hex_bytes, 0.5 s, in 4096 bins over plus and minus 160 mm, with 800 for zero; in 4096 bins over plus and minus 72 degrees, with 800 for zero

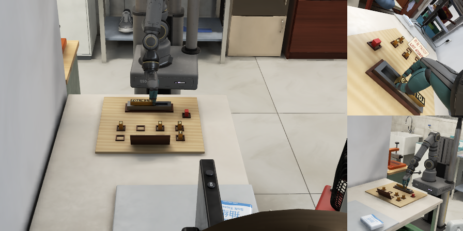R -51 951 1559, 0 100 -1, 3 -1 -100, 8, tips 13 24 104, 13 52 105, 6 38 53. Camera 1000, 1 55 84, 100 -3 0

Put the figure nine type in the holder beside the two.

8097FB81D800800800E027F677481E7EF89582A800800800
